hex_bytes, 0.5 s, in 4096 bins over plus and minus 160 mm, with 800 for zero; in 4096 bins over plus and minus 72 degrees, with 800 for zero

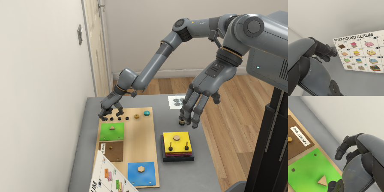R -180 925 1137, 2 100 -2, -94 1 -35, 27, tips 17 17 108, 27 76 109, 6 43 75, -13 40 67. L 139 491 635, 0 100 0, 79 0 61, 96, tips 17 13 122, 29 -106 123, 6 -107 125, -18 -107 121. Base. Camera 1858, -2 58 82, 100 3 0

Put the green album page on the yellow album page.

784867A4A7F97FE80AB86800800800800800800800800800800800800800800800800800800000800800800800800800800800800800800800800800800
